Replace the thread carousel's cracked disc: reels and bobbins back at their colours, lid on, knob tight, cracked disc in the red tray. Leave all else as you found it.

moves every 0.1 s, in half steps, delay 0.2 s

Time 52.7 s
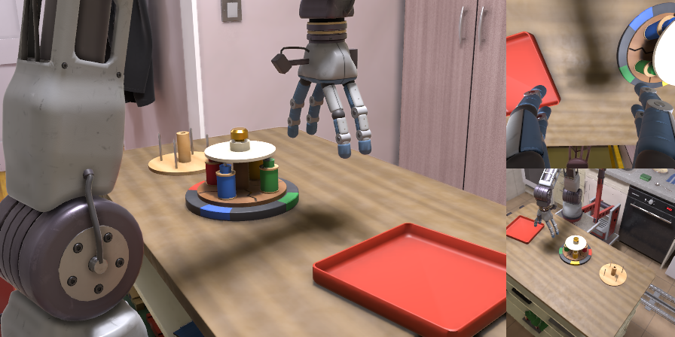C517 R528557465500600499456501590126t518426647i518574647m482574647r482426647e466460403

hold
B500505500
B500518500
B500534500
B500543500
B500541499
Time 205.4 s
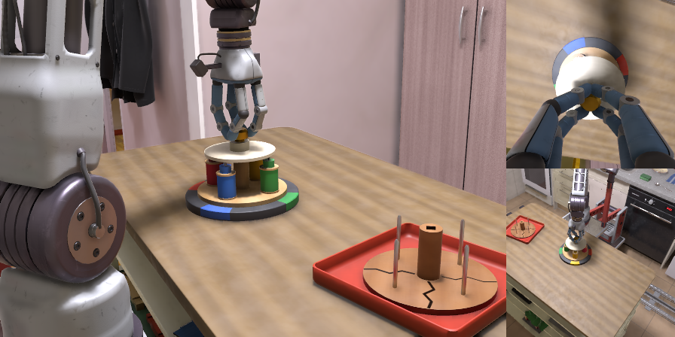C517 R493561498500600500439500579000t520496646i518506646m482509647r482490645e450459423

R501498498501612503500
R501498498499612502500
R501498498499614502500
R501498498500604500500
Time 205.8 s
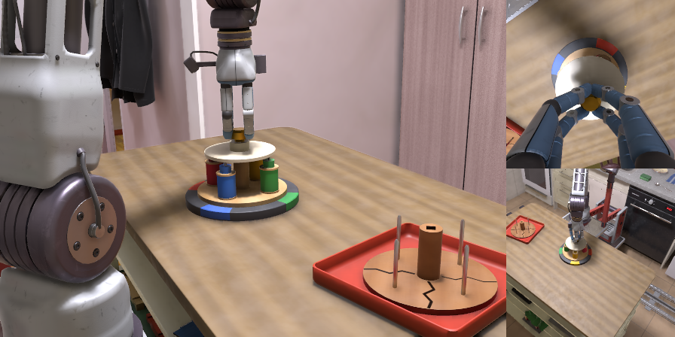C517 R493561498500600501509499600000t520496646i518506646m482509647r482490645e451459423

R501498498500588500500
R501498498499560502500
R501496498501530503500
hold
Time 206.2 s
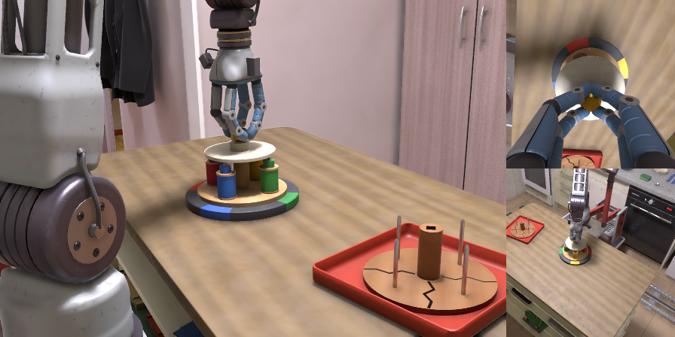C517 R493561498501600500574500567000t520496646i518505646m482509646r482491645e451459423

hold
hold
hold
hold
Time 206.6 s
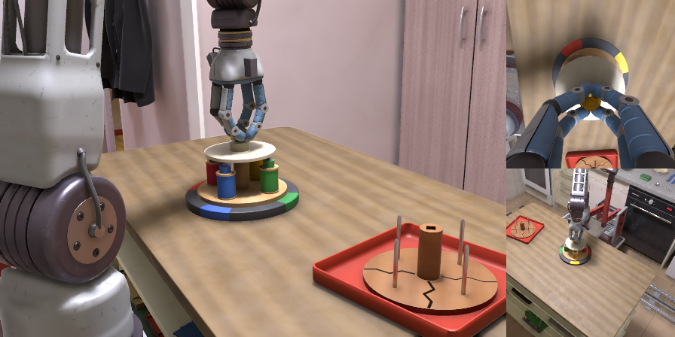C517 R493561498500600500581500558000t521496646i518505646m482508646r482491645e451459423

Rt498513493i500479489m500478489r500518491
Rt498503497i500491494m500489494r500509496
Rt498490500i500507499m500505499r500496500
Rt498484500i500515500m500512500r500489501
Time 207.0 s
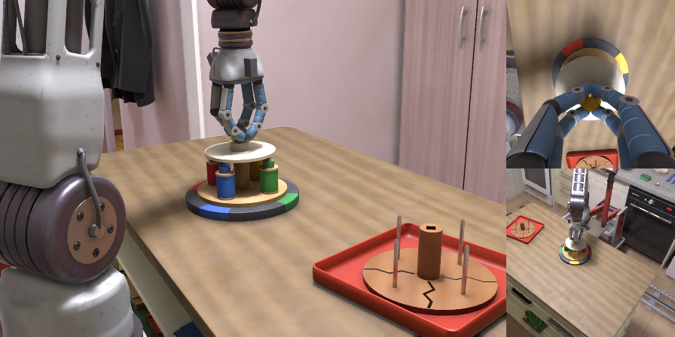C517 R493561498500600500582500558000t521496646i518505646m482508646r482491645e451459423

Rt498484501i500516501m500513500r500488501
Rt499490501i500514501m500511501r500488502
Rt500497501i500506501m500504501r500495501
Rt500501500i500501500m500500501r500500501
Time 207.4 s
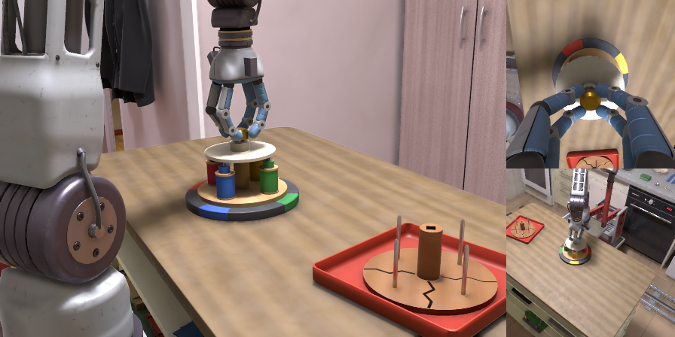C517 R493561498500600500582500557020t519481646i518517646m482518646r482482646e451459423

R500498500t500497500i500502500m500503500r500497500
R498490499t500493500i500506500m500506500r500494500
R498476499t500490500i500509500m500510500r500491500
R500460500t500490500i500511500m500511500r500489500
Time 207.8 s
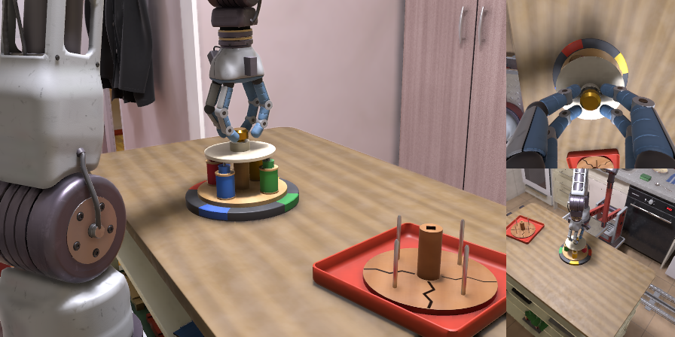C517 R493561498499600500582500557028t518478647i518523647m482522647r482478647e451459423

R498446496t500492500m500509500
R492432486
R487428476t500498500
R482438468
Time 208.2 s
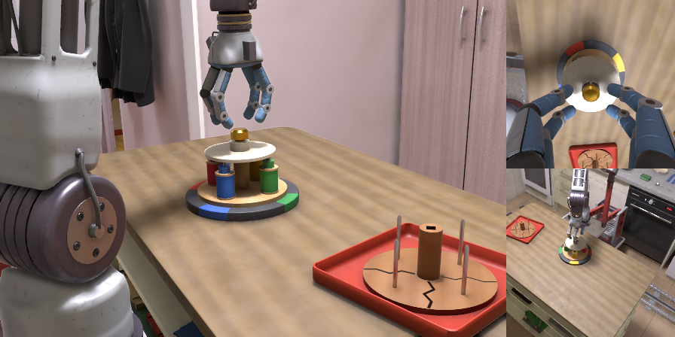C517 R493552498500600500582500557052t518466647i518534647m482534647r482466647e449459420

R481454465i500501500
R486472473
R491484483
hold
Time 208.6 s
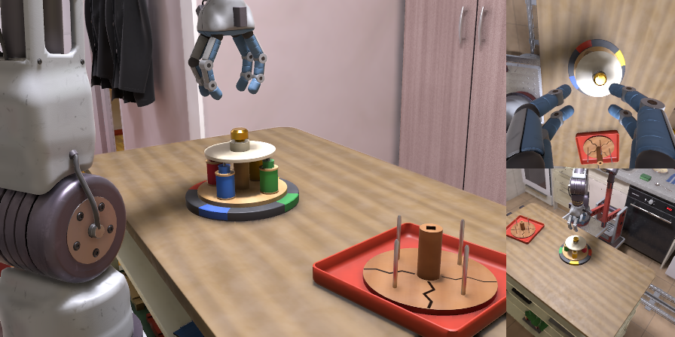C517 R489539491500600501582500557056t518464647i518535647m482536647r482465647e444457410

hold
R500502500
hold
hold
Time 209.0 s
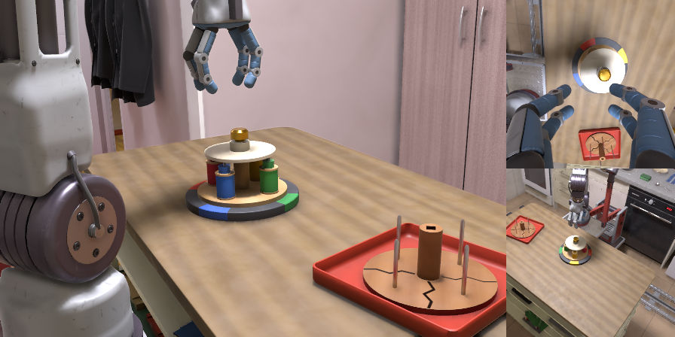C517 R488537489500600500582500557056t518464647i518536647m482536647r482465647e442457408

hold
hold
hold
hold
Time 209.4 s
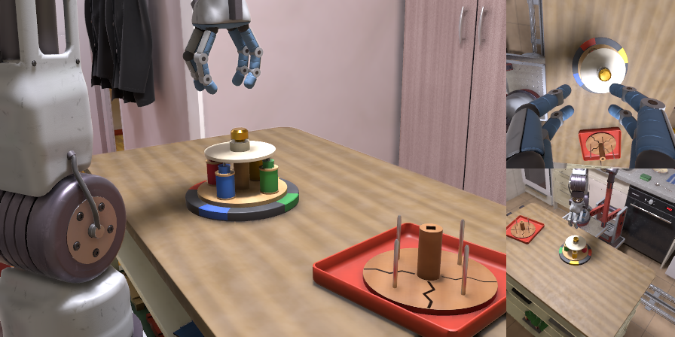C517 R488537489500600500582500557056t518464647i518536647m482536647r482465647e442457408

hold
hold
hold
hold
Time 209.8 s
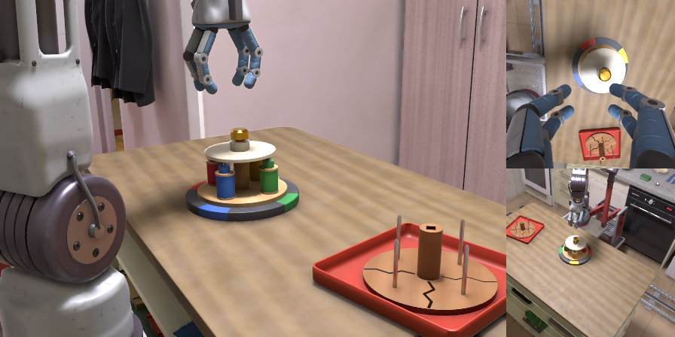C517 R488537489500600500582500557056t518464647i518536647m482536647r482465647e442457408

done
